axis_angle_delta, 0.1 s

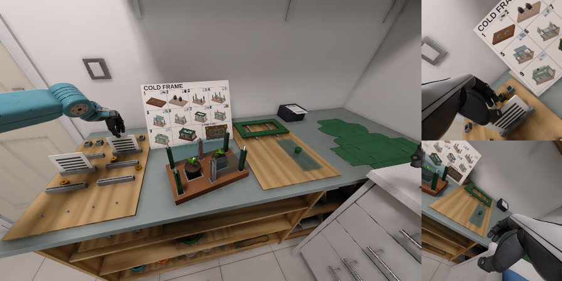R 425 -427 1051, 0 0 -100, 100 6 0, 46, tips 15 16 124, 24 77 125, 6 77 125. L 642 435 946, 9 2 -100, -95 -29 -9, 16, tips 15 -32 124, 24 -62 126, 6 -62 125. Base. Head 6 37. Camera 199 9 1272, 79 8 -61, 10 -99 0

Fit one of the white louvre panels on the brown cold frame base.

right position: 0.0 0.0 0.0; thumb: 0.0 0.0 0.0; index: 0.0 -0.1 0.0; middle: 0.0 0.0 0.0
left position: -0.1 0.0 0.0; rotation: 0.94 -0.33 -0.08 0.3; gripper: 1.5; thumb: 0.0 0.0 0.0; index: 0.0 0.0 0.0; middle: 0.0 0.0 -0.1
head: 0.1 0.0
